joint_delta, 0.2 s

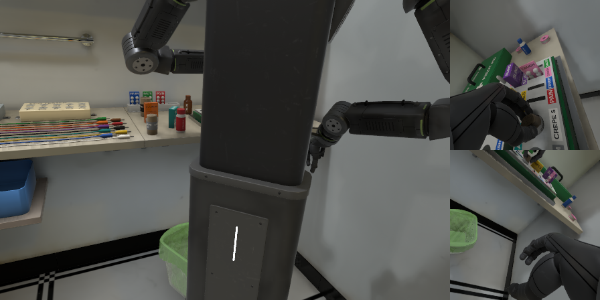R joints -11 42 -55 119 -15 -50 49, 259 -101 768, 0 0 -100, 91 42 0, 38, tips 13 14 104, 20 65 105, 6 65 105, -8 34 55, -18 33 50. L joints 12 46 -39 114 25 -60 35, 446 189 862, -5 -3 -100, -97 24 4, 15, tips 13 -25 104, 20 -53 105, 5 -51 105, -8 -34 55, -17 -33 49. Torso joints 817. Base. Camera -613 -113 1107, 89 30 -35, 34 -94 7

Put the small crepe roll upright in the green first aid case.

R500500500500500500500501t500500500i500500500m500500500r500500500l500500500 L497495497491494507499499t500500500i499500500m500500500r500500500l500500500
